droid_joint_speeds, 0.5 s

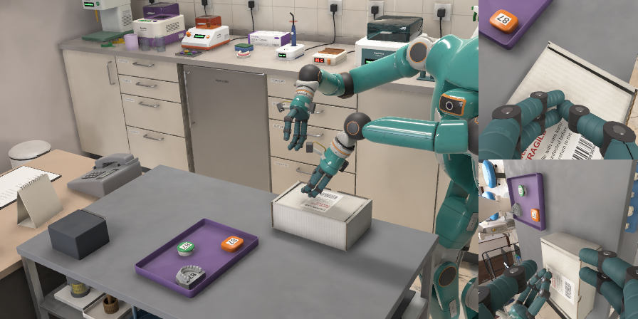R joints 30 60 -3 113 -111 65 4, 539 -281 186, 63 42 -65, -59 -29 -76, 45, tips 0 -32 146, 12 30 147, -12 30 147. L joints 89 24 -69 71 -112 57 -62, 608 -98 116, 39 -40 -83, -64 -77 7, 0, tips 0 7 144, 12 -2 146, -12 -3 146. Torso joints 471. Base. Camera 1425 1034 853, -43 -80 -41, -87 50 -7

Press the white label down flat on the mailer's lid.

[0.00, 0.00, 0.00, -0.01, 0.00, 0.00, 0.00, 0.64, 0.000, 0.000, 0.000, 0.000, 0.000, 0.000, 0.000, 0.000, 0.000, -0.02, -0.04, 0.01, -0.19, 0.06, -0.06, -0.17, 1.00, 0.000, -0.002, 0.000, 0.000, 0.000, 0.000, 0.000, 0.000, 0.000, 0.000, 0.000, 0.000, 0.000]
